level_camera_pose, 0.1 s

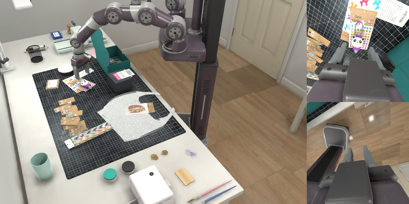R -115 795 1856, 1 100 0, -26 1 96, 34. L -426 919 1367, -4 100 3, 58 0 81, 68. Base. Camera 1011, 0 64 77, 100 0 0
R471699714501600500474501596034 L394730592496600503558500581068 B500500500

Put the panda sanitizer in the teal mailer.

L394733591496600503557500582068
